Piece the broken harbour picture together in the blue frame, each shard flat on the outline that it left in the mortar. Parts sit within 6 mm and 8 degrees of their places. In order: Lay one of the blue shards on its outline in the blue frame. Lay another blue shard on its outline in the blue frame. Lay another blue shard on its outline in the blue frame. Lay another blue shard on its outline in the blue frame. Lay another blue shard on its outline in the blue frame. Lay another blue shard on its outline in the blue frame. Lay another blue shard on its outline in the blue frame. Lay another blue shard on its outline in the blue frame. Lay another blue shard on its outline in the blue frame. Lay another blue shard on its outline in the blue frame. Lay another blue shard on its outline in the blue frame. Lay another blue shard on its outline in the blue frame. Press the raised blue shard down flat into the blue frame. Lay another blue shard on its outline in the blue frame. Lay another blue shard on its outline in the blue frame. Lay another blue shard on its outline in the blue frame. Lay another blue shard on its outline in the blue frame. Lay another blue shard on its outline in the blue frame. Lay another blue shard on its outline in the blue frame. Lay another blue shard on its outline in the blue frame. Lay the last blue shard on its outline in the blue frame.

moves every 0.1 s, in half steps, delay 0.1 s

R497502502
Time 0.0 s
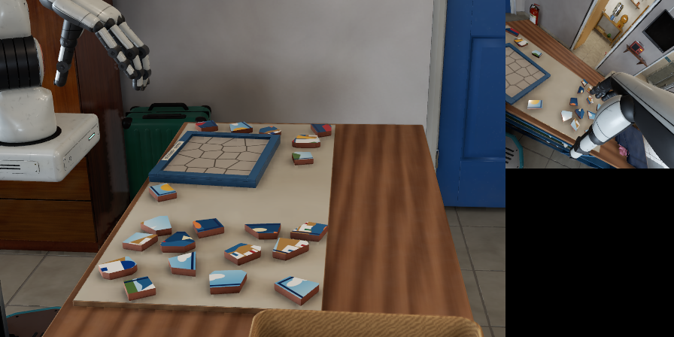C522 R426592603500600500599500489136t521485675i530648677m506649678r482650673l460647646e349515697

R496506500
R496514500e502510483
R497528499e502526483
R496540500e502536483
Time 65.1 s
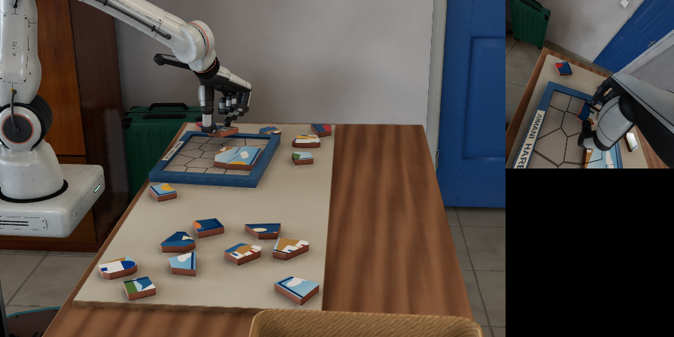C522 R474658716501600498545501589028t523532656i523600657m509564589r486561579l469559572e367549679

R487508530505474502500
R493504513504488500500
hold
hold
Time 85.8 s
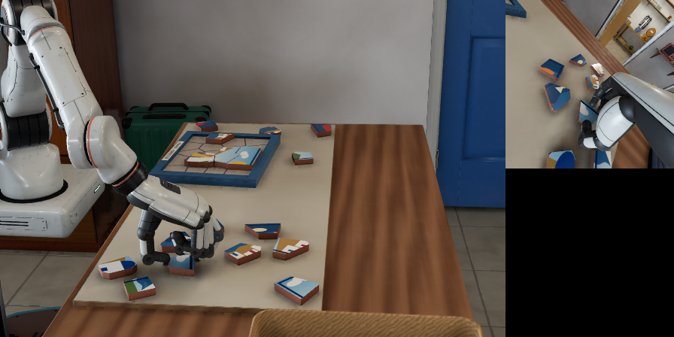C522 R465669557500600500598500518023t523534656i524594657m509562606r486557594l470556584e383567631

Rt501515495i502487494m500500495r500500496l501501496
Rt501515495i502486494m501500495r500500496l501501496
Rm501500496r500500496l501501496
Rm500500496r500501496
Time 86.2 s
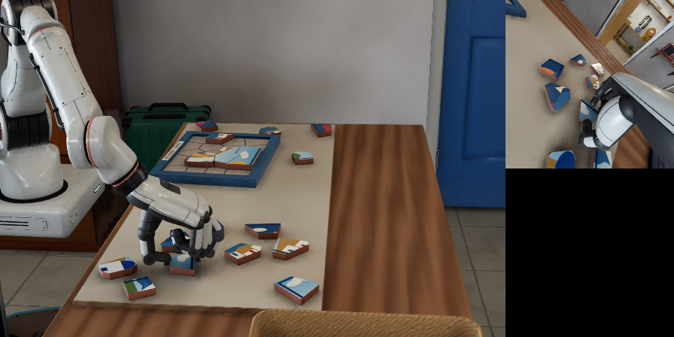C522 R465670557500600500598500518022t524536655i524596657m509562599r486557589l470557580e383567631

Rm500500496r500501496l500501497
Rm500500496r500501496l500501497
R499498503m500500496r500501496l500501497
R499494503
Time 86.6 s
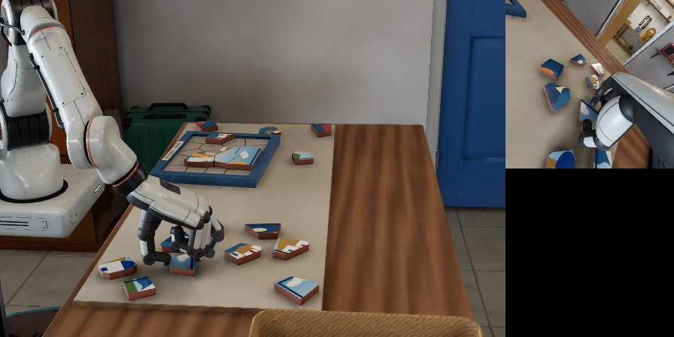C522 R465670557500600500598500518022t524535655i524596657m509562594r486558583l470558575e383567631

R497486504m500501497r499502498l500501498
R497474502
R500466512500502500500m500502498r499502499l500501499
R506462531
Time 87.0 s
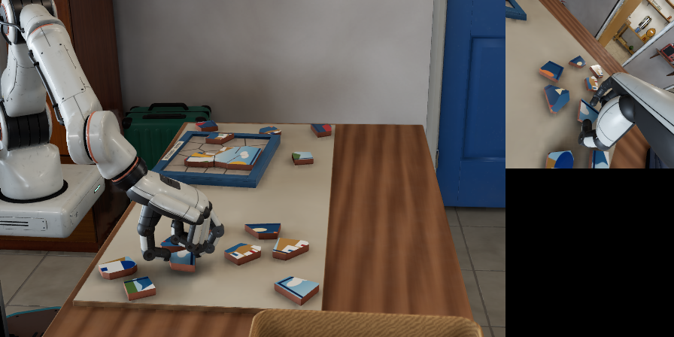C522 R465666557500600500598500518022t524535655i524596657m509562590r486559580l469559573e382567631

R513464564500504500500
R518470595500506500500
R525478614500506500500
R526484621500506500500
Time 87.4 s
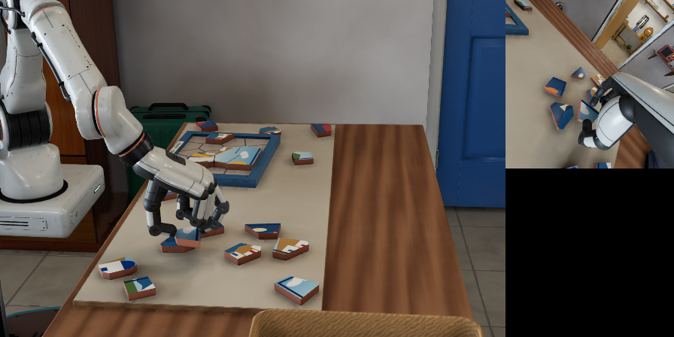C522 R468659570500600500599500514023t524536655i524596657m509564589r485560580l469560572e379560642

R526492621500506500500
R526496621500504500500
R526500621502504499500
R524500617502506499500
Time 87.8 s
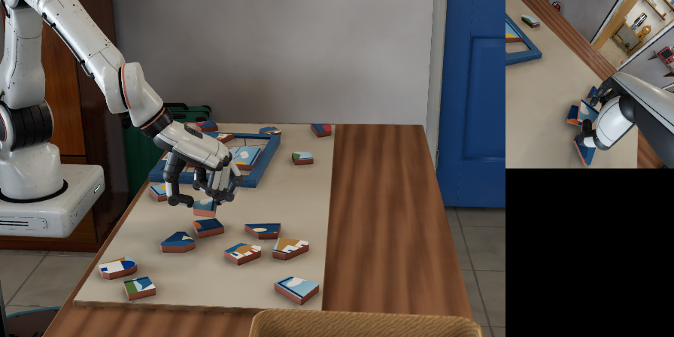C522 R474657596500600499599500510023t524536655i524596657m509564589r485560580l469560572e374552659

R524500617502506499500
R526500616502506499500
R527500618502506499500
R524498617502504499500
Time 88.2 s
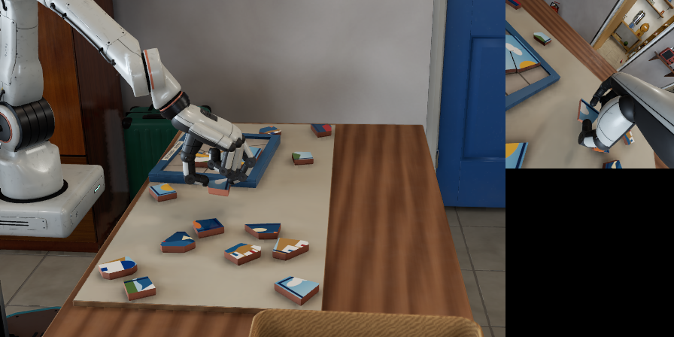C522 R480657622499600500600501505023t524536655i524596657m509564589r485560580l469560572e367549671

R524500617502504499500
R526500616502506499500
R526500616502506499500
R525498619501506497500
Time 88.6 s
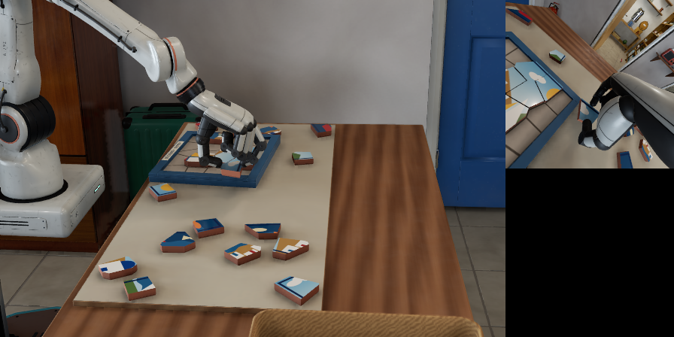C522 R485657648499600500600501501023t524536655i524596657m509564589r485560580l469560572e362549677

R524500617502506499500
R526500616502506499500
R527502615502506499500
R527504618503508498500
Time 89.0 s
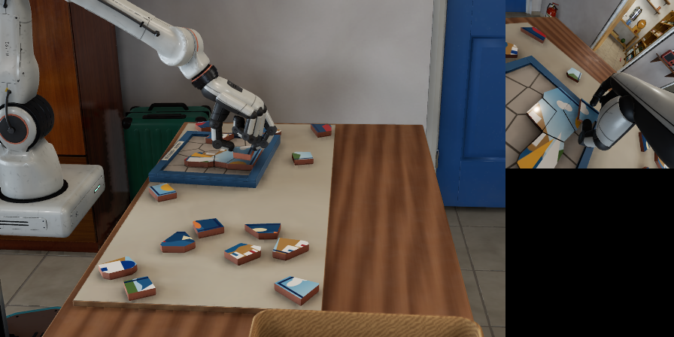C522 R491657674499600499600501496023t524536655i524596657m509564589r485560580l469560572e361549678

R522508609503508498500
R519510597502506499500
R517514575502504499500
R510512551502504499500
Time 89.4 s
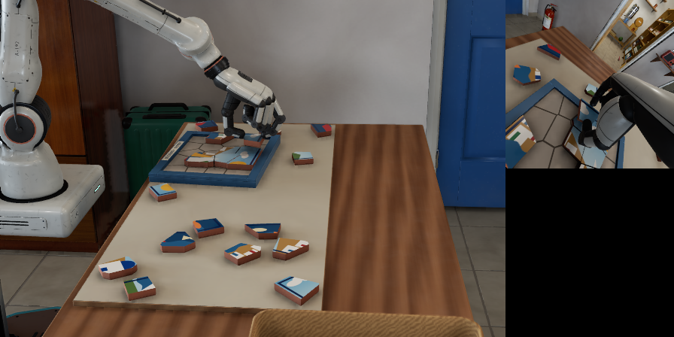C522 R497658698499600499600501491023t524536655i524596657m509564589r485560580l469560572e368549681

R504508528
hold
hold
R496500497502500499500
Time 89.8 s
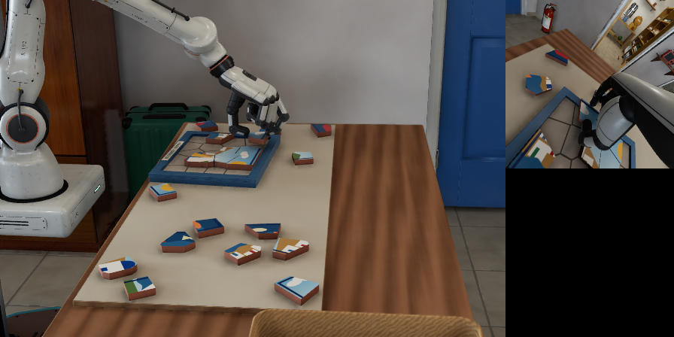C522 R499660706499600499599500490023t524536655i524596657m509564589r485560580l469560572e371550682

hold
hold
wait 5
R496500497
hold
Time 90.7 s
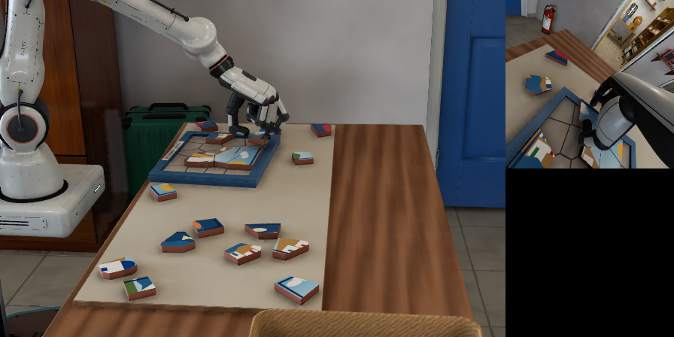C522 R498660705500600500599500490023t524536655i524596657m509564589r485560580l469560572e371550682

R496500497
hold
hold
R497502499
R496504500502500499500
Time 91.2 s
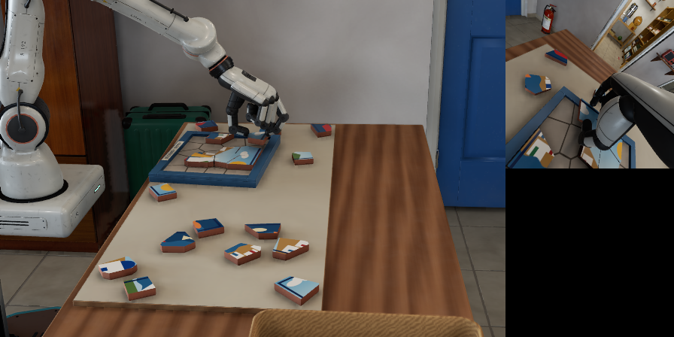C522 R498660705500600500599500490023t524536655i524596657m509564589r485560580l469560572e371550682

R492508502503498501500
R492508502
R494510501
R496512500502500499500
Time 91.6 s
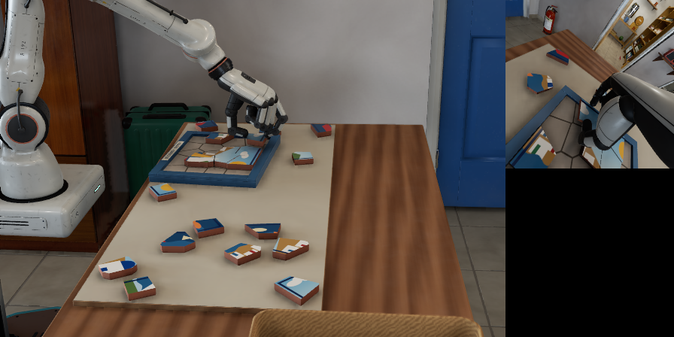C522 R498661705499600501600501491023t524536655i524596657m509564589r485560580l469560572e371550682

R497512499
R496510497
R495510498
R496510500
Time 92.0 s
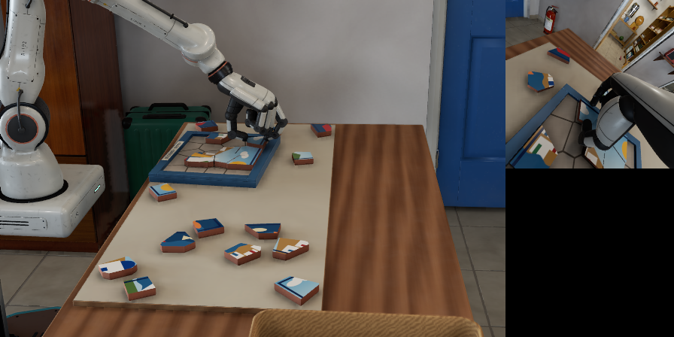C522 R497664705500600502600501491023t524536655i524596657m509564589r485560580l469560572e372550682

R497508499
R497506499
R497504499
Rt500515494r500501499
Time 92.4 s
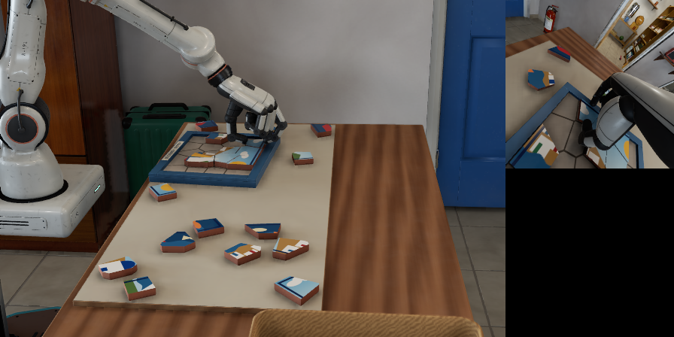C522 R497665705500600502600501491023t524536655i524596657m509564589r485560580l469560572e372550682

hold
hold
Rt500508498i501493498
Rt501500500i500499500r500499500
Rt500499500i500501500
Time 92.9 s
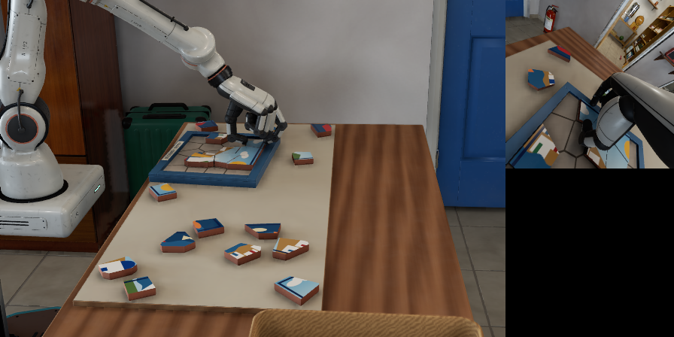C522 R497666705500600502600501491023t523536655i524596657m509564589r486561580l469560572e372550682

R497500499t500498500i500502500
Rt500497500i500503500
Rt499495502i499506501m500499506r500499505l501498504
Rt499497501m500499508l500498504
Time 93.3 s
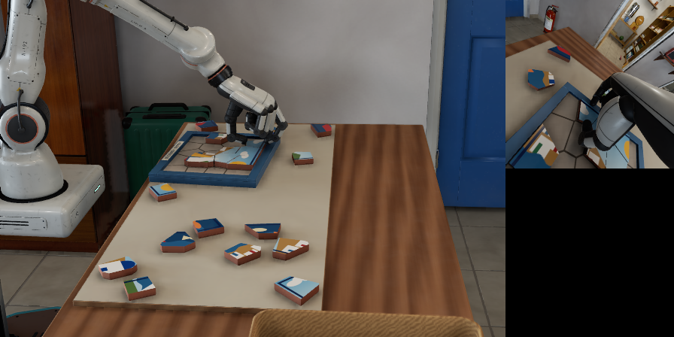C522 R497666705500600502600500491026t523534655i524598657m509564589r486560580l469560572e372550682

Ri499503501m500499508r500496506l501497508
Rm500500508r500499508l500499505
Rm500499508l500500504
R497500499r500501505l501500502
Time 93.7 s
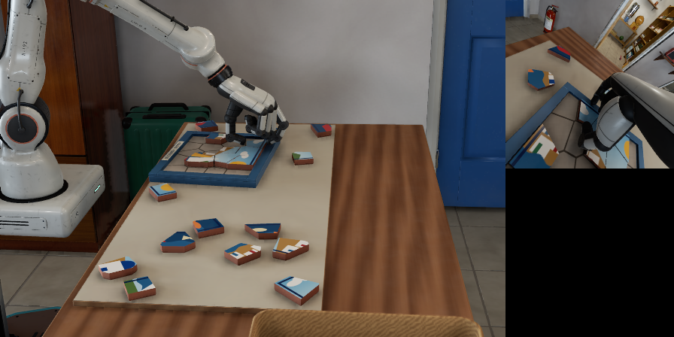C522 R497666705500600502600501491030t522531656i523603658m509562599r486556588l469556580e372550682

R497498499m500500503r500500503l501500502
R497492499l501500502
R497484499m500500501l500500502
R507478496500498500500l500499502
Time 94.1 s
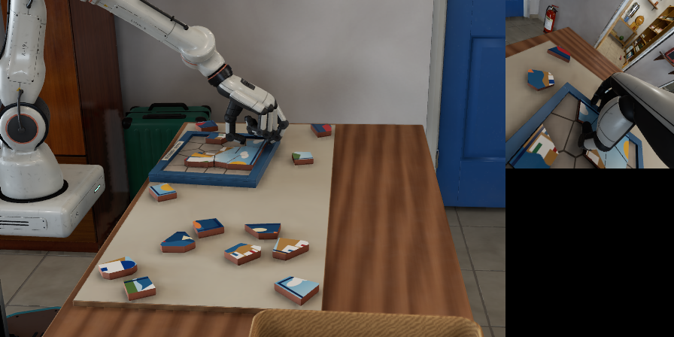C522 R497665705500600502600501491030t522531656i523603658m509562605r486557593l470556583e372550682

R524476486500494500500
R553480473498490501500
R586486457497488499500l501500500
R596498451499486498500
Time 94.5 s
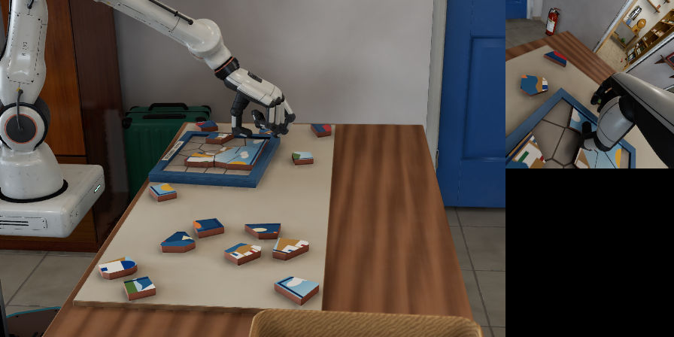C522 R504660702499600501600501495030t522531656i523603658m509562605r486557594l469555585e375551682

R588512453499486498500
R568524462499488498500
R547530474500492496500
R524526486500496496500
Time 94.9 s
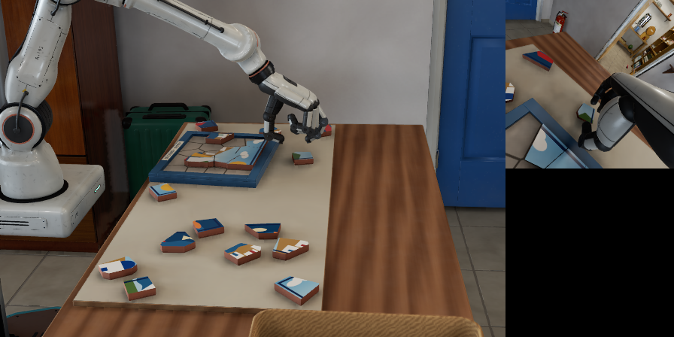C522 R523662693498600500600502505030t522531656i523603658m509562605r486557594l470556584e392556681

R506512494
hold
R497500499
hold
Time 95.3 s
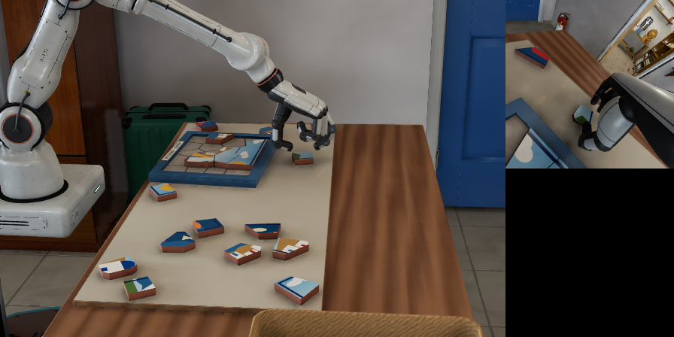C522 R527665691500600500600501507030t522531656i523603658m509562605r486557594l470556584e396558680

hold
hold
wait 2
R495508503502498499500
R491514505
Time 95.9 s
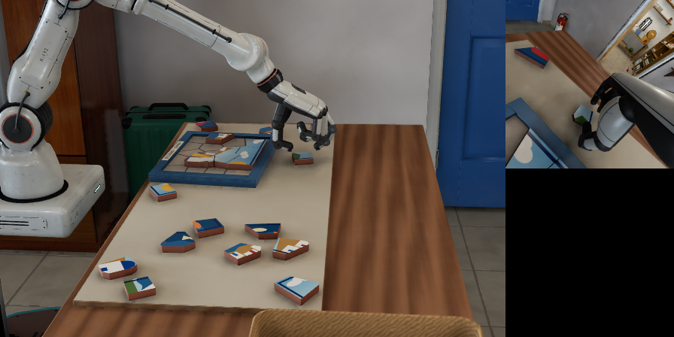C522 R527665691500600499600500507030t522531656i523603658m509562605r486557594l470556584e396558680

R493518504
R497518502
R497516499
R497510499
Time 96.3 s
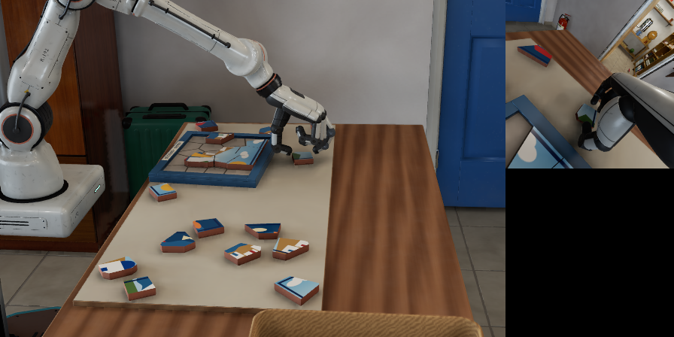C522 R526668692500600500600500508030t522531656i523603658m509562605r486557594l470556584e397558680

R497504499
hold
hold
Rt501503498i501497498
Rt501505498i501495498
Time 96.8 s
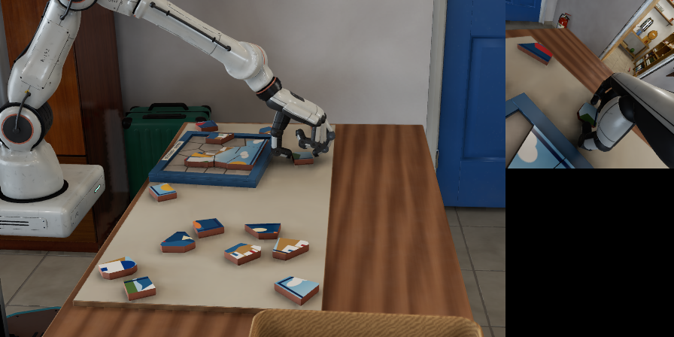C522 R526670692500600500600500508030t522531656i523602658m509562605r486557594l470556584e397559680

Ri501495499
Ri501495500
Rt501504500i500495500
Rt501502500i500498499
